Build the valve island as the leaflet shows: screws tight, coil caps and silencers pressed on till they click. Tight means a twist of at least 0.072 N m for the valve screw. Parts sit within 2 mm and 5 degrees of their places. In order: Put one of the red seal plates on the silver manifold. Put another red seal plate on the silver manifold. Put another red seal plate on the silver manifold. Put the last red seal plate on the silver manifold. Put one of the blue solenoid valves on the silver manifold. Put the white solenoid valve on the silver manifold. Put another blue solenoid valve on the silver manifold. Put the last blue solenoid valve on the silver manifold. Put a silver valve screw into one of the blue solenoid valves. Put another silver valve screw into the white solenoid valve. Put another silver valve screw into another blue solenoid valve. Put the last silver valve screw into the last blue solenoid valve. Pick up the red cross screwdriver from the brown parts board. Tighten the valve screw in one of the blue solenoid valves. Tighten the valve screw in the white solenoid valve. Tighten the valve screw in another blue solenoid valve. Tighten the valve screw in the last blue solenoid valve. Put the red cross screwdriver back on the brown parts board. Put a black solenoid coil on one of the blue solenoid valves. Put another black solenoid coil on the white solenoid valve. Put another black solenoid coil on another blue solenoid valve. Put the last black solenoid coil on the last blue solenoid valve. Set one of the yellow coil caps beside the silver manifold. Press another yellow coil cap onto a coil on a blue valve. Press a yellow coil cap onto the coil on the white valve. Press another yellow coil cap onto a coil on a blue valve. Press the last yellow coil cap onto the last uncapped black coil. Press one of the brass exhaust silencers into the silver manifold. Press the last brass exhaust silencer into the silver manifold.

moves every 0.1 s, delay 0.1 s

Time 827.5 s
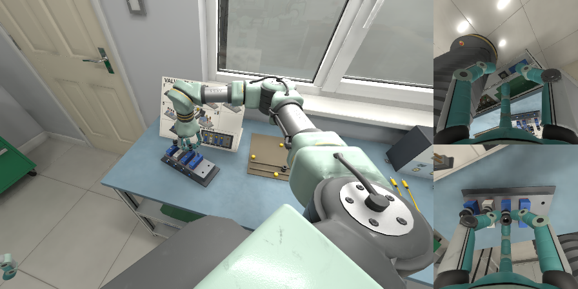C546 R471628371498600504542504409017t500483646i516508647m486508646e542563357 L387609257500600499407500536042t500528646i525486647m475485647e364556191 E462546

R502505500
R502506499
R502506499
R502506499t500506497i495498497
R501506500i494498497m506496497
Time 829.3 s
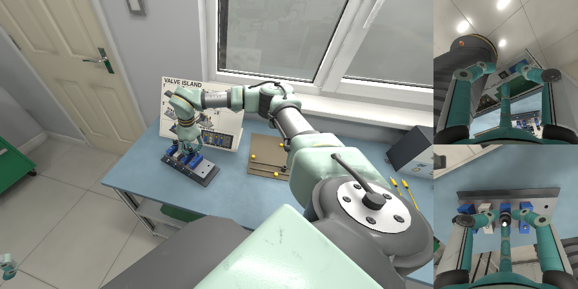C546 R471634371498600504542504409025t500479646i518510646m483510646e542566356 L387609257500600499407500536042t500528646i525486647m475485647e364556191 E462546

Rt500499500
Ri501501500
hold
R501491499
R501478499
R509468498500502500500
R524467496500505500500
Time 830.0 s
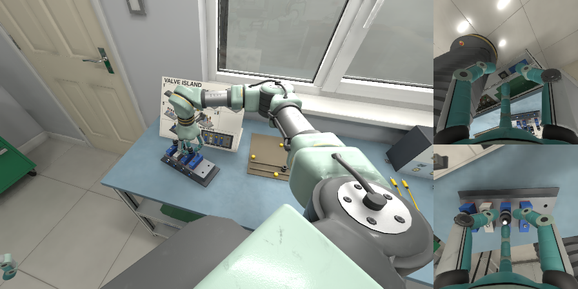C546 R471631371498600504542504409029t500477646i520511646m480511647e542565357 L387609257500600499407500536042t500528646i525486647m475485647e364556190 E462546

R542477495499508500500
R555489493499510500500
R563499492499511500500
R565504492499511500500
R565505492499511500500
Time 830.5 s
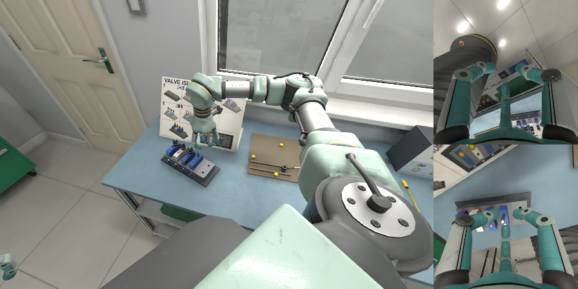C546 R489623369498600504531504405029t500477646i520511646m480511647e560560355 L387609257500600499407500536042t500528646i525486647m475485647e364556191 E462546

R564505491498512499500
R564505491499512499500
R564505491499512499500
R564506492499512500500
R564508492499512500500
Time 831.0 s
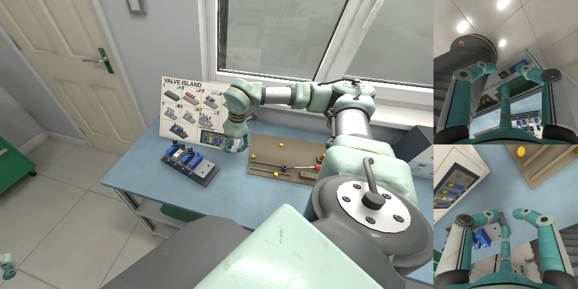C546 R519625366499600502513503401029t500477646i520511646m480511647e587560344 L386609257500600499407500536042t500528646i525486647m475485647e364556191 E462546

R564510492499512500500
R564511491499511499500
R563513491499511499500
R563514491499512499500
R562515492500512500500
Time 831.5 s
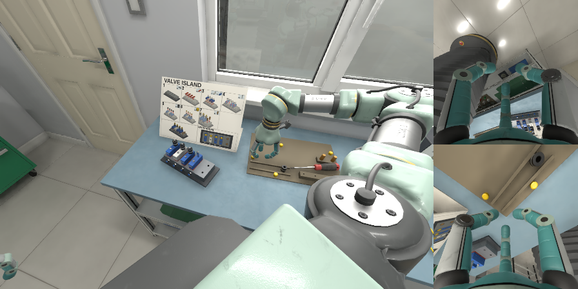C546 R548631362500600501494501400029t500477646i520511646m480511647e608555328 L386609257500600499407500536042t500528646i525486647m475485647e363556191 E462546

R561516492500512500500
R550518493500509500500e518495475
R532522495499506499500e507501489
R514519498
R504512499
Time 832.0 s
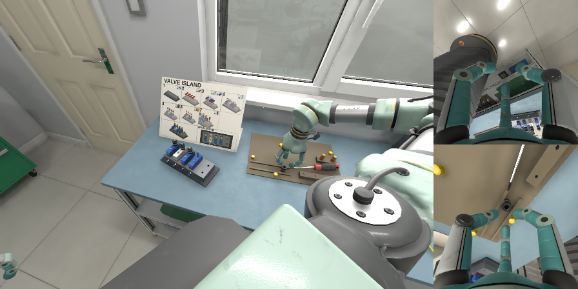C546 R572639360500600500478500402029t500477646i520511646m480511647e618551314 L386609257500600499407500536042t500528646i525486647m475485647e363556191 E462546

hold
R500499498501500500500
hold
hold
hold
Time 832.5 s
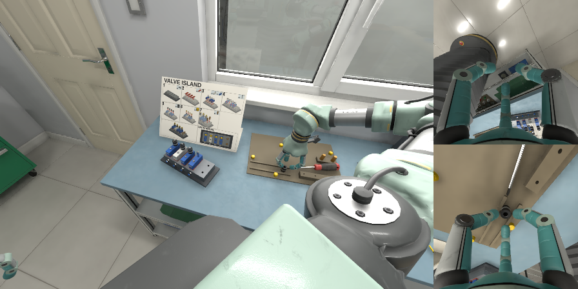C546 R573642360500600500478500403029t500477646i520511646m480511647e618551314 L386609257500600499407500536042t500528646i525486647m475485647e363556191 E462546

hold
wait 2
R499498499
R498498499
hold
hold
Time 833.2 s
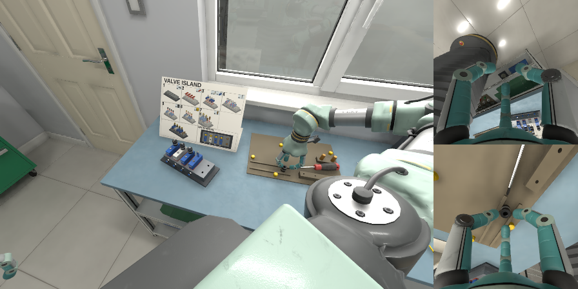C546 R573642360500600500478500403029t500477646i520511646m480511647e617552315 L386609257500600499407500536042t500528646i525486647m475485647e363556191 E462546

hold
R500507499t500497500i503502500m497502500
R499515499
R499518499i502501500
R500514499t500499500
R500507499500500501500
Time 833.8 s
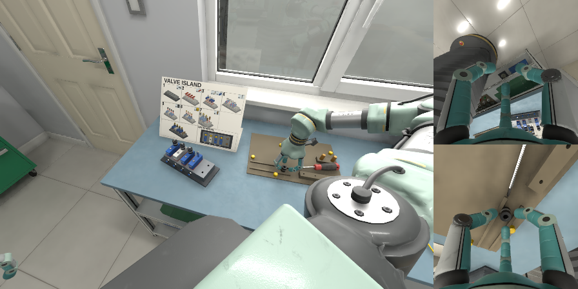C546 R572647360500600500478500402035t500475646i522513646m478513647e616553317 L386609257500600499407500536042t500528646i525486647m475485647e363556191 E462546

hold
hold
hold
hold
R500499499t500504500i497498500m504498500
Rt500505500i496498500
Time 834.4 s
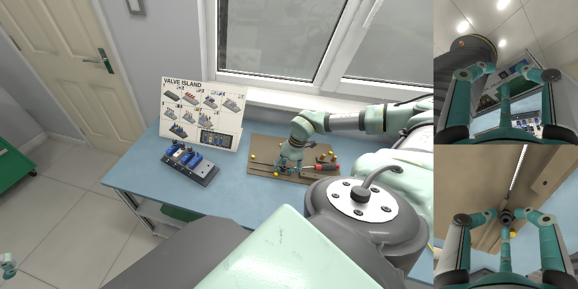C546 R572649360499600500478500403035t500474646i522513646m477513647e616553317 L386609257500600499407500536042t500528646i525486647m475485647e363556191 E462546

Ri496498500m504498500
Rt500505500i496498500m504497500
Rt500505500i496498500m504497500
Rt500505500i496498500m504498500
Rt500505500i496498500m505498500
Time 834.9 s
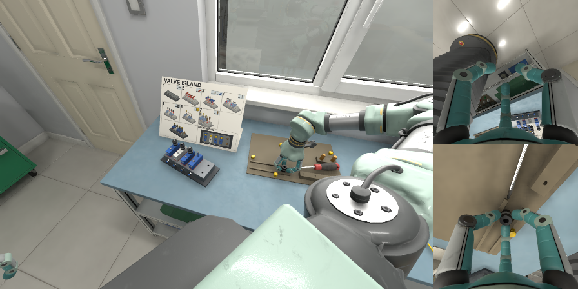C546 R572649360499600500478500403022t500482647i517510646m483509647e616553317 L386609257500600499407500536042t500528646i525486647m475485647e363556191 E462546

Rt500499500i501500500m505498500
Rt500502499i498498499m502499499
Rt500505498i493496497m505497497
Rt500506498
Rm505497497
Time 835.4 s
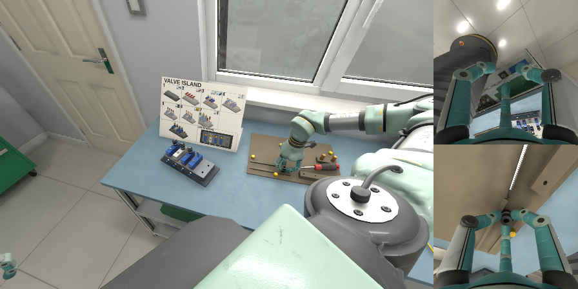C546 R572649360499600500478500402018t500484647i516509647m486508647e616553317 L386609257500600499407500536042t500528646i525486647m475485647e363556191 E462546

hold
hold
R498484499i494496497
R492471499
R474465501
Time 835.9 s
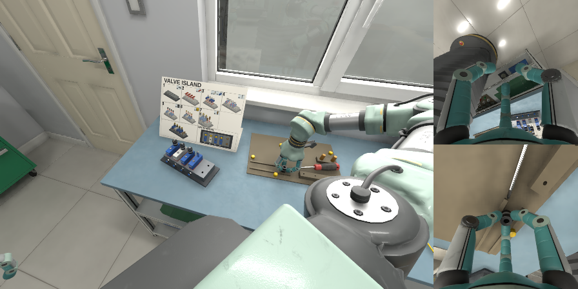C546 R572649360500600500478500403017t500484647i515509647m486508646e616553317 L386609257500600499407500536042t500528646i525486647m475485647e363556191 E462546

R455469502
R441473503500501500500
R437475504
R436477504
R435478504500501500500
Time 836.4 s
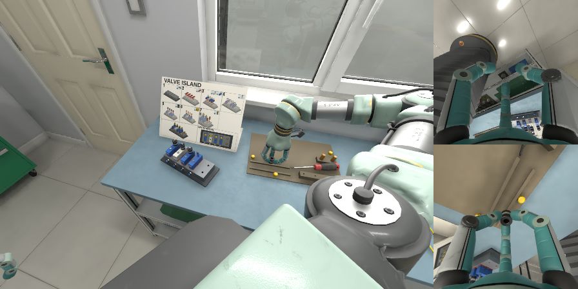C546 R553635361500600500477500403017t500484647i515509647m486508646e610555325 L386609257500600499407500536042t500528646i525486647m475485647e363556191 E462546

R435480503
R435481503500501500500e450506541
R435484503e445504539
R434485504500501500500
R434487503
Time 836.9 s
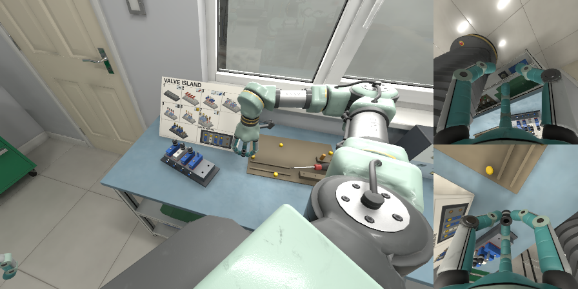C546 R526627363500600500476500403017t500484647i515509647m486508646e590559342 L386609257500600499407500536042t500528646i525486647m475485647e363556191 E462546

R433487504
R434488503500501500500
R435488504
R443492503
R454497502
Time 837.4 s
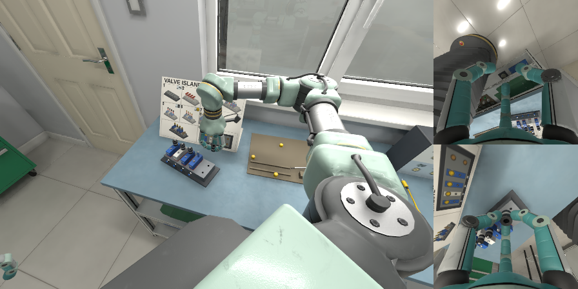C546 R493621365500600500474500403017t500484647i515509647m486508646e563560354 L386609257500600499407500536042t500528646i525486647m475485647e364556191 E462546

R473505501
R488511500
R498511500m504496498
hold
R501500499
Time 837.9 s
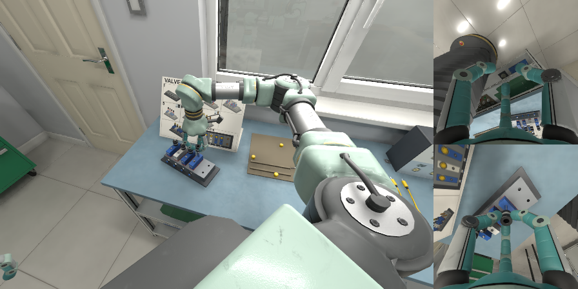C546 R480624365500600500474500403017t500484647i515509647m486508646e551562356 L387609257500600499407500536042t500528646i525486647m475485647e364556191 E462546

hold
hold
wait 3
R502499499
hold
R502499499
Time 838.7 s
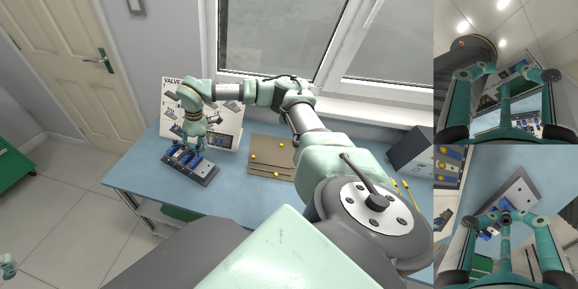C546 R480624365500600500474500403017t500484647i515509646m485508646e551562356 L387609257500600499407500536042t500528646i525486647m475485647e364556191 E462546

hold
hold
R500499499501501499500
R499501499503501497500
R498501499503500496500
hold
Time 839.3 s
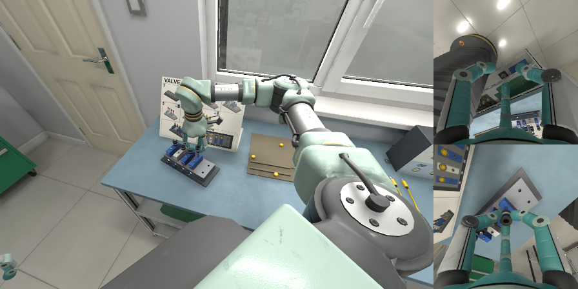C546 R480625365502600502473502404017t500484647i515509646m485508646e550562356 L387609257500600499407500536042t500528646i525486647m475485647e364556191 E462546

R500500499
R501503499
R502505499
R501506499
R501506500
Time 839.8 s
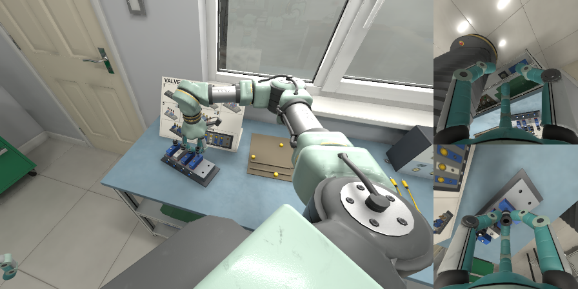C546 R480626365504600503474504403017t500484647i515509646m485508646e548562357 L387609257500600499407500536042t500528646i525486647m475485647e364556191 E462546

R501506499t500506497i495495497m506498497
R501505499
R501505499
R502506499t500505498m505497498
R502506499
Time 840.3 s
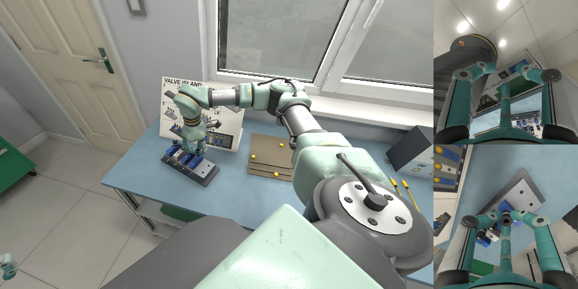C546 R480629365504600503474504404017t500484646i515509646m486508646e548564356 L387609257500600499407500536042t500528646i525486647m475485647e364556191 E462546

R501506499
R501506499t500506497i494496497m506496497
R501506499t500507497i493495497m507495497
R502505499t500505498i495497498m505497498
R501504499
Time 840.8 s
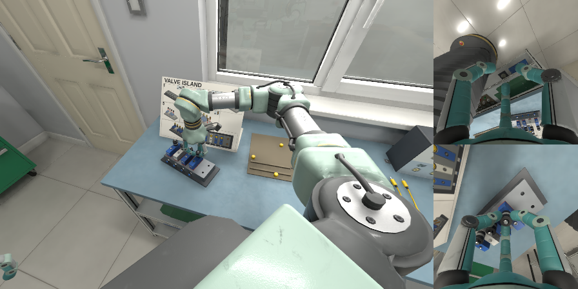C546 R480632365504600503474504404017t500484646i515509646m485508646e548566356 L387609257500600499407500536042t500528646i525486647m475485647e364556191 E462546

hold
Rt500506497i495495497m506496497
Rt500505498i496496498m505497498
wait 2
Rt500503499i498498499m503499499
Rt500501500i499500500m501500500
Rt500499500i501501500m499501500
Rt500497500i503501500m497501500
Rt500496500i504502500m496502500
Rt500495500i504502500m496503500
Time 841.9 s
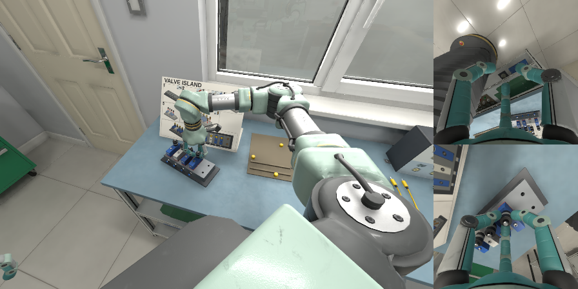C546 R480633365504600503474504404020t500483647i516510647m484509647e548566356 L387609257500600499407500536042t500528646i525486647m475485647e364556191 E462546

R501499500
hold
hold
R501499499
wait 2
R501492499
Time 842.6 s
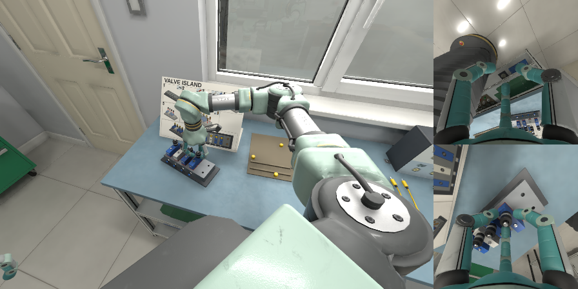C546 R480634365504600503474504404030t500477647i520512647m480512647e548567356 L387609257500600499407500536042t500528646i525486647m475485647e364556191 E462546

R501479499
R508470500
R522469501500499501500
R539479503500497501500
R553493504499496501500
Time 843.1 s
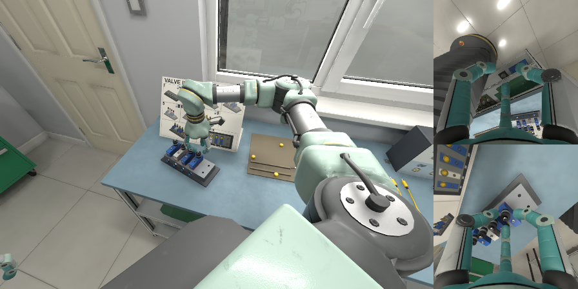C546 R485624366503600503475504403030t500477647i520512647m480512647e552562356 L387609257500600499407500536042t500528646i525486647m475485647e364556191 E462546

R560505504499495501500
R563511504499495501500
R562511505499495501500
R562511505499496500500
R560513507499496500500
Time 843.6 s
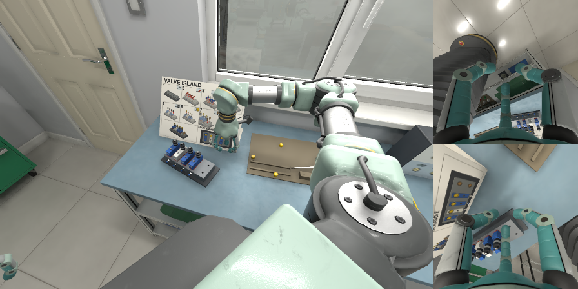C546 R508627368501600502481502402030t500477647i520512647m480512647e576561350 L386609257500600499407500536042t500528646i525486647m475485647e364556191 E462546

R559517511499495500500
R556521516499495501500
R553524518499495501500
R542525516500496501500
R526526510
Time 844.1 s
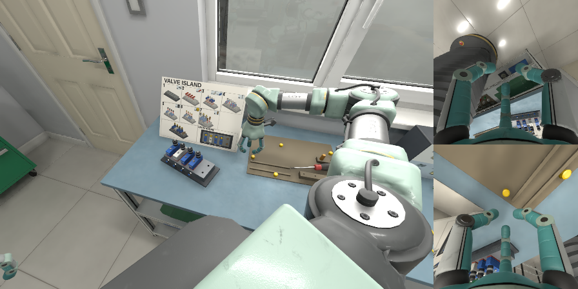C546 R537636375500600500490500401030t500477647i520512647m480512647e594560339 L386609257500600499407500536042t500528646i525486647m475485647e363556191 E462546

R511521504
hold
hold
hold
hold
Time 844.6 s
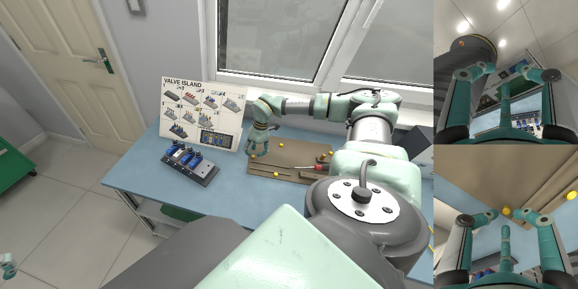C546 R541644377500600500491500400030t500477647i520512647m480512647e596562338 L386609257500600499407500536042t500528646i525486647m475485647e364556191 E462546

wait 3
R499499499
hold
hold
R500498499
hold
hold
R501507498
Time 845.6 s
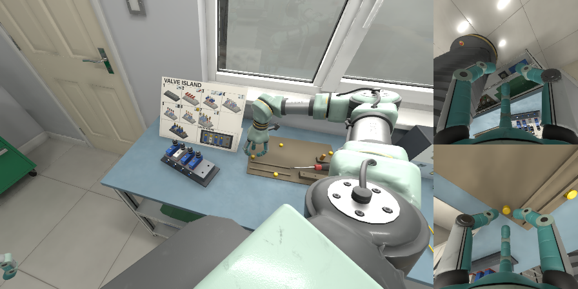C546 R541643377500600500491500400030t500477647i520512647m480512647e596562338 L386609257500600499407500536042t500528646i525486647m475485647e364556191 E462546

R502515498
R502518498
R501514498
R501508498
hold
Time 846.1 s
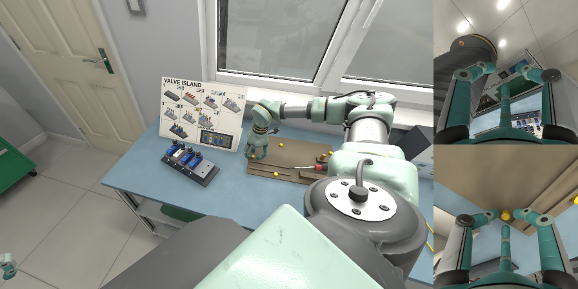C546 R542649377500600500491500400030t500477647i520512647m480512647e595563338 L386609257500600499407500536042t500528646i525486647m475485647e364556191 E462546

hold
R500498499
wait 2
Rt500506500i496497500m505497500
hold
Rt500506500i496497500m505497500
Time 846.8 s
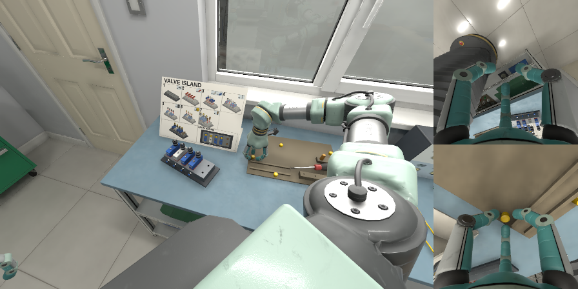C546 R542650377500600500491500400028t500478647i519511647m481511647e595564338 L386609257500600499407500536042t500528646i525486647m475485647e364556191 E462546

Rt500506500i495497500m505497500
Rt500506500i495498500m505497500
Rt500506500i495498500m505497500
Rt500503499i498499499m503498499
Rt500505497i494496496m507496496
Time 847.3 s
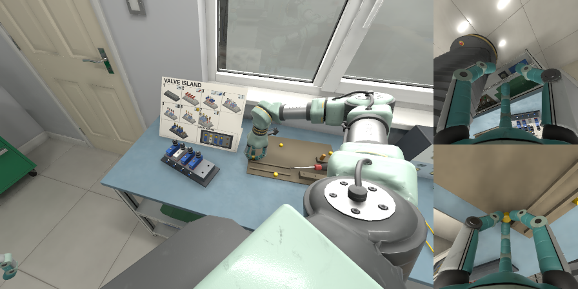C546 R542650377500600500491500400013t500487648i514508648m487508648e595564338 L386609257500600499407500536042t500528646i525486647m475485647e364556191 E462546

Rt500508495i489494494m511494493
hold
hold
hold
R499485498
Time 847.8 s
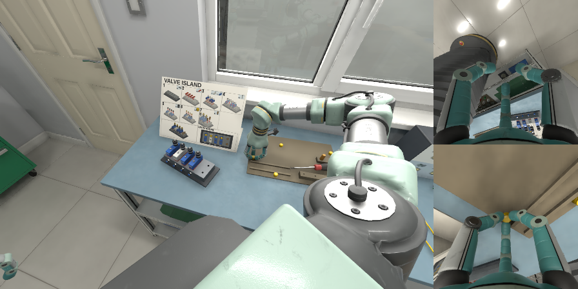C546 R542650377500600500491500400011t500488647i513507647m488507647e595564338 L386609257500600499407500536042t500528646i525486647m475485647e364556191 E462546

R497471494
R490461480500497500500
R480461468500494500500
R464467472500491500500e488494510
R449474486500491500500
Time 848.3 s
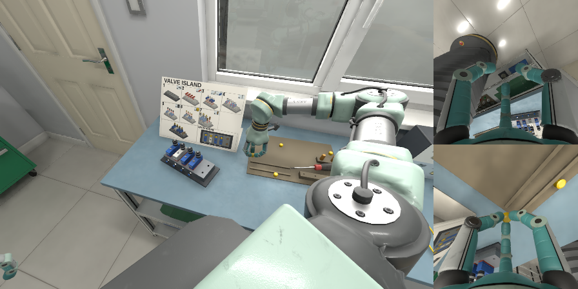C546 R537637369500600500495500400011t500488647i513507647m488507647e597560337 L386609257500600499407500536042t500528646i525486647m475485647e363556191 E462546

R438481501499491500500
R435484509499492499500
R435485513500492500500
R436485513500492500500
R437485512500492500500
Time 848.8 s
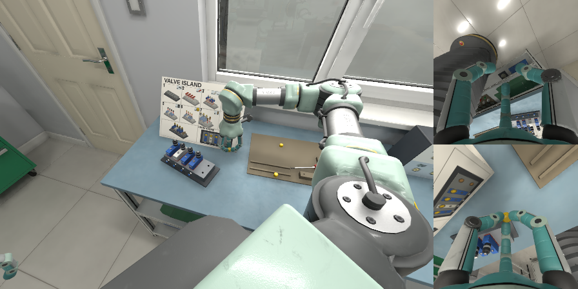C546 R510629371500600500509500400011t500488646i513507647m488507646e579561348 L386609257500600499407500536042t500528646i525486647m475485647e364556191 E462546

R437485512500492500500
R436486513501492500500t500505498m506496497
R436486513501491501500
R503499499500500500500t500499502i502501503m497501503
Rt500501502i501500503m499500503
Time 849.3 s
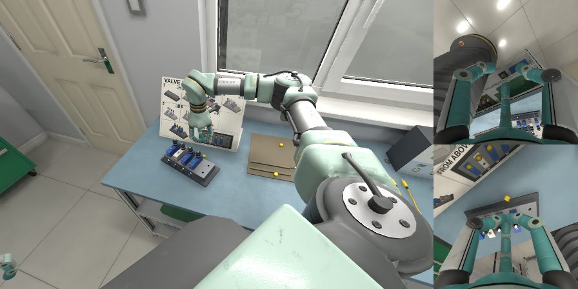C546 R481624377500600500522500402000t500493645i507504644m493504644e551560357 L387609257500600499407500536042t500528646i525486647m475485647e364556191 E462546

R535505493t500502501i499499502m501499502
Rt500504500i496498500m503498500
Ri495497500m504497500
Rt500505498i495497497m505497497
R500499499t500508496i491495495m509495495
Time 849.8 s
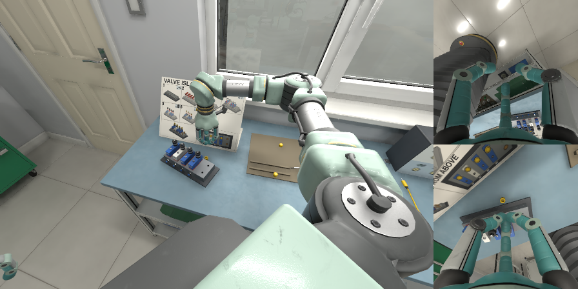C546 R489625375500600499518499402000t500493648i507504648m493504648e557560356 L386609257500600499407500536042t500528646i525486647m475485647e363556191 E462546

R510499496t500504497i495497496m505497496
R524500493t500494499i504502499m496502499
R540501488t500486500i512506500m488506500
R552503485t500485500i513507500m487507500
R559504485
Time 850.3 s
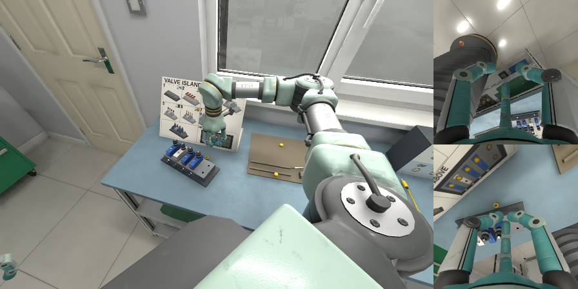C546 R499626372500600500518499402014t500484647i513507646m487507646e564560354 L387609257500600499407500536042t500528646i525486647m475485647e364556190 E462546

R562504486500501500500i505503500
R563504491
R563505495
R562506502
R561507507
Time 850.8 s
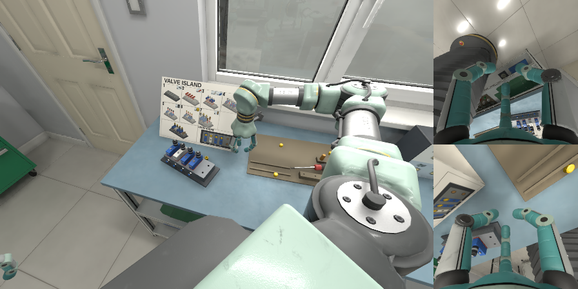C546 R524628369500600500517500401029t500477647i520511647m480511646e589559343 L386609257500600499407500536042t500528646i525486647m475485647e364556191 E462546

R560508514
R559509520
R556509526
R554509530
R552509533
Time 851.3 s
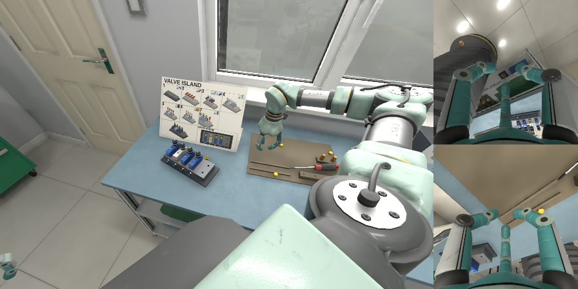C546 R553633377500600499517499401030t500477647i520511647m480511646e603557332 L386609257500600499407500536042t500528646i525486647m475485647e363556191 E462546

R551509534
R550510534
R549511533
R538514525
R522519515
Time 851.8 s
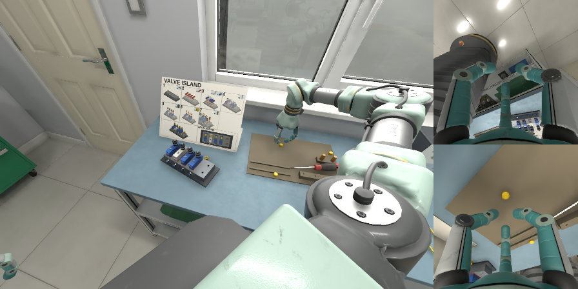C546 R576638393500600499517499401030t500477647i520511647m480511646e604558332 L386609257500600499407500536042t500528646i525486647m475485647e363556191 E462546

R508516505
R502508500501501499500
hold
hold
R500498499501500500500
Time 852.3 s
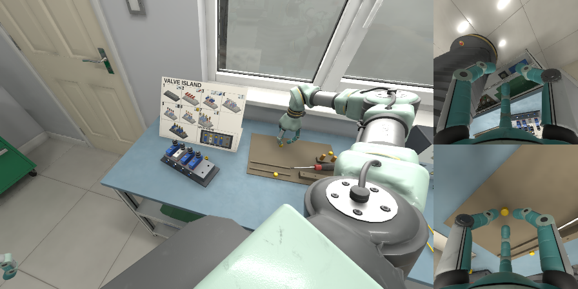C546 R580644396501600499516499401030t500477647i520511647m480511646e601560333 L386609257500600499407500536042t500528646i525486647m475485647e363556191 E462546

hold
hold
R498507499
R498514499500499501500
R498518499
R500514499
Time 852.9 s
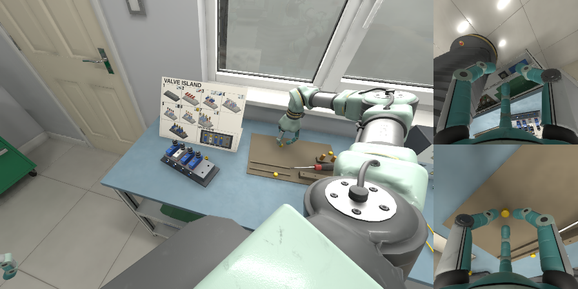C546 R579646396500600500517500401030t500477647i520511647m480511646e601561334 L386609257500600499407500536042t500528646i525486647m475485647e363556191 E462546

R500507499
hold
hold
hold
Rt500505500i496498500m504498500
hold
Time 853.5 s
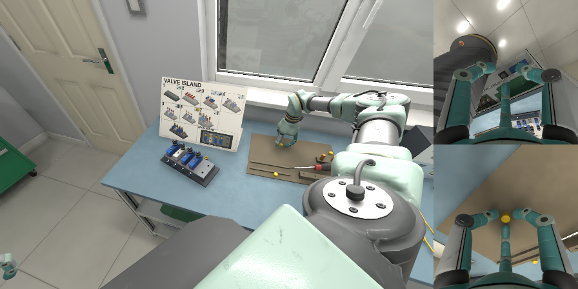C546 R579650396500600500517500401030t500477647i520511647m480511646e600562335 L386609257500600499407500536042t500528646i525486647m475485647e363556191 E462546

Rt500505500i496498500m504498500
Rt500505500i496498500m504498500
Rt500505500i496498500m504498500
Rt500505500i496497500m504498500
Rt500505500i495497500m504498500
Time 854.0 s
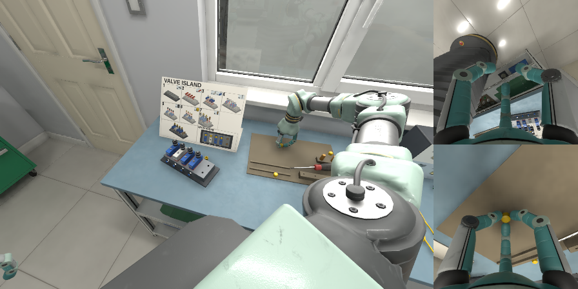C546 R579650396500600500517500401017t500484647i515509647m485509646e600562335 L386609257500600499407500536042t500528646i525486647m475485647e363556191 E462546

Rt500502499i498499499m502499499
R500499498t500504497i493496496m506496496
Rt500507495i490494493m510494494
Ri490495494
Rt500507497
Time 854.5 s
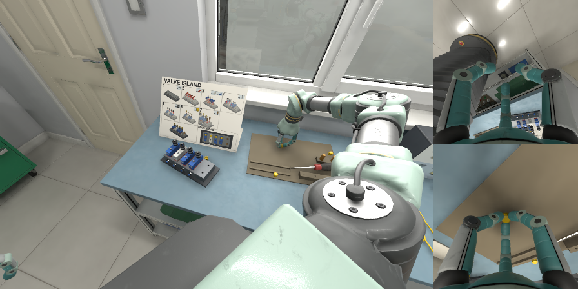C546 R579650396500600500517500401011t500487646i512507646m487507646e600562335 L386609257500600499407500536042t500528646i525486647m475485647e363556191 E462546

hold
hold
R498486498i492495496
R494474495
R479469486
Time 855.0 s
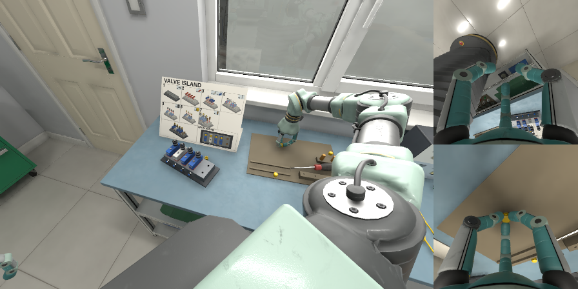C546 R579648396500600500517500401011t500487646i512507646m487507646e600562334 L386609257500600499407500536042t500528646i525486647m475485647e363556191 E462546

R464474476500499500500
R451480469
R448483467500499500500
R446485467500499500500
R446486468
